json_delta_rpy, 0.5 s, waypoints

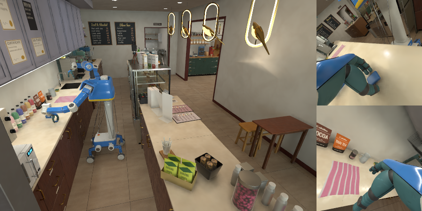R 475 -406 401, 0 0 -100, 86 -51 0, 96, tips 15 -12 123, 21 106 124, 4 106 125. L 511 370 15, 1 0 -100, 29 96 0, 45, tips 15 -17 125, 21 -76 126, 4 -77 125. Base. Camera -513 2469 1099, -14 -90 -41, -99 16 0

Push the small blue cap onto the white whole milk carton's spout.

{"right": {"position": {"x": 0.8, "y": 0.5, "z": -0.1}, "rotation": {"roll": 0.0, "pitch": 0.1, "yaw": 0.0}}, "left": {"position": {"x": 0.0, "y": 0.1, "z": -0.3}, "rotation": {"roll": -0.1, "pitch": 0.1, "yaw": 0.0}, "grip": 0.35, "thumb": {"thumb_x": 0.0, "thumb_y": -6.0, "thumb_z": 0.0}, "index": {"index_x": -0.1, "index_y": 5.0, "index_z": 0.0}, "middle": {"middle_x": 0.0, "middle_y": 5.0, "middle_z": 0.0}}, "base": {"forward": 0.0, "left": 0.2, "turn_left": 0.0}}
